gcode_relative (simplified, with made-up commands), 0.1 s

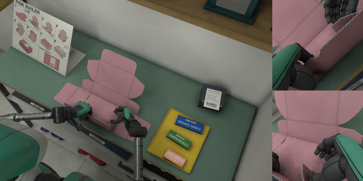R 503 -97 48, -12 74 -66, 99 8 -10, 40, tips 14 20 124, 21 75 125, 4 75 125, -12 75 122, -27 76 110. L 456 31 19, 8 -3 -100, -96 28 -8, 0, tips 17 -39 122, 19 -51 125, 7 -50 125, -12 -47 121, -28 -49 109. Base. Camera 2 -426 1208, 50 21 -84, 40 -91 1

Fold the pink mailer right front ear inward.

T1 G91 G1 X-7.6 Y7.5 Z0.0 A0.1 B0.2 C0.9 S39.2
